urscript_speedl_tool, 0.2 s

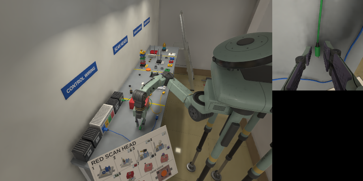R -13 790 637, -2 100 -9, 97 0 -23, 28. Base. Camera 1672, -3 61 79, 100 5 0

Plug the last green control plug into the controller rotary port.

speedl(in_tool([0.003, 0.002, 0.049, 0.00, 0.00, 0.00]), a=5)
rq_move(196)
set_base([0.000, 0.000, 0.00])
